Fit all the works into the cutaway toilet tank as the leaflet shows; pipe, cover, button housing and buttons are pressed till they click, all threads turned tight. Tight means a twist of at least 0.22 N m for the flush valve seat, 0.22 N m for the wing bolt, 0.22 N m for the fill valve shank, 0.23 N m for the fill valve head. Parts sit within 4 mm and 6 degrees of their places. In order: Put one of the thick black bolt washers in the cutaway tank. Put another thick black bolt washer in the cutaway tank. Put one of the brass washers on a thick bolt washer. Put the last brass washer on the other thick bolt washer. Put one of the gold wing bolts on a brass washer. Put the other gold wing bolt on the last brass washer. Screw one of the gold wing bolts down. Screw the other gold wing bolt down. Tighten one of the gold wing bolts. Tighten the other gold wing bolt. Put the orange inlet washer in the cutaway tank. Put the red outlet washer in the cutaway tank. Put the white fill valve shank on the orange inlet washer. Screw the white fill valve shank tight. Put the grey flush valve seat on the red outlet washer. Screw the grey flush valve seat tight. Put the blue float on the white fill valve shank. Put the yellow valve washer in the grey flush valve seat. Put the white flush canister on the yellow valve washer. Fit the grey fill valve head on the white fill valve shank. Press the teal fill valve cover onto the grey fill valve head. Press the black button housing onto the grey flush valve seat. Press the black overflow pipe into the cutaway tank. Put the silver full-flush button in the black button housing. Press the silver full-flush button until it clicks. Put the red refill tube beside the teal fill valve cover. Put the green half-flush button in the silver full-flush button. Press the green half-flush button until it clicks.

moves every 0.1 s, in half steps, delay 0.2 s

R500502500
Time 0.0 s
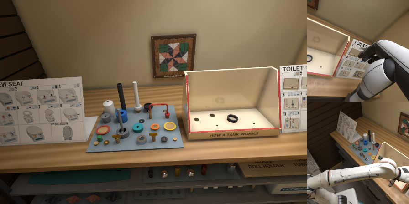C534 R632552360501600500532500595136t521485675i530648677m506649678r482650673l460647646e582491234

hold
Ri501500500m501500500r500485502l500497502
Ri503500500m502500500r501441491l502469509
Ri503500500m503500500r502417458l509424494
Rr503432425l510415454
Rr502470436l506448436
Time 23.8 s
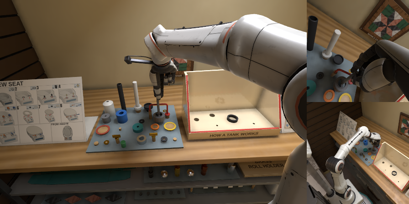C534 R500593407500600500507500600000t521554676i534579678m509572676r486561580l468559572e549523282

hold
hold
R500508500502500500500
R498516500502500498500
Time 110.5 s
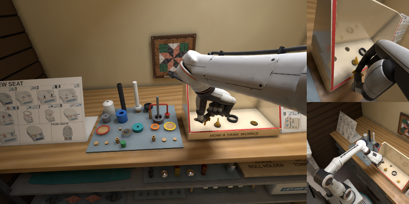C534 R554605375499600500583501556000t524555654i527576657m509564589r486561580l469559573e559524255

R608502525
R610502525
R611502527
R611504527
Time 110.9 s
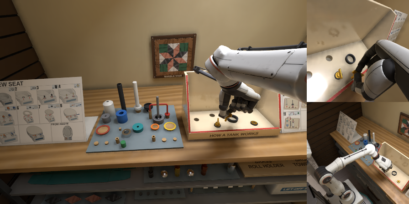C534 R578605381499600500584501554000t524555654i527576657m509564589r486561580l469559573e555523257

R611506527
R606508523
R590512521
R565514515
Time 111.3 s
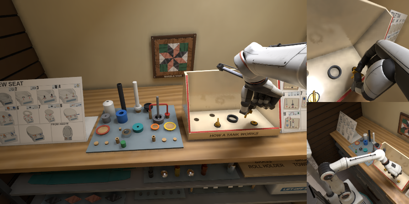C534 R601606386499600499584501554000t524555654i527576657m509564589r486561580l469559573e553522266

R537510509
hold
hold
R500502500
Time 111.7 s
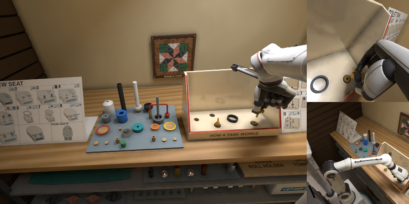C534 R610608388500600500584500554000t524555654i527576657m509564589r486561580l469559573e554522270

R500502500502502498500
hold
R500508500502500498500
R500520500503500494500
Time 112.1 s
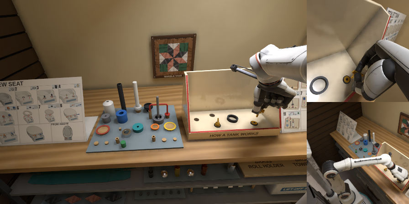C534 R610608388501600501585499553000t524555654i527576657m509564589r486561580l469559573e554522269

R500528498505500492500
R500530498505500494500t502508496
R500528498
R498522500
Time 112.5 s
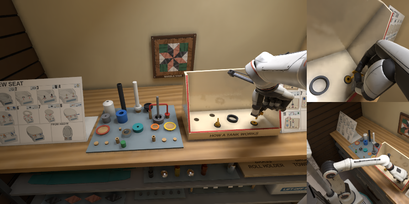C534 R610613388506600504585493553000t524555654i527576657m509564589r486561580l469559573e554522269

R500514500
hold
hold
hold
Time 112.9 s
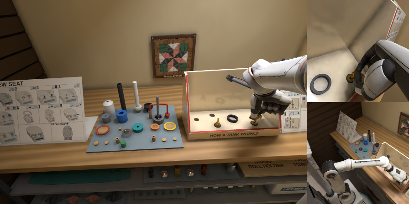C534 R610616388506600504585493553000t524555654i527576657m509564589r486561580l469559573e554522269

hold
R498502500
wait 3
R500504498
R500506498
R500508500
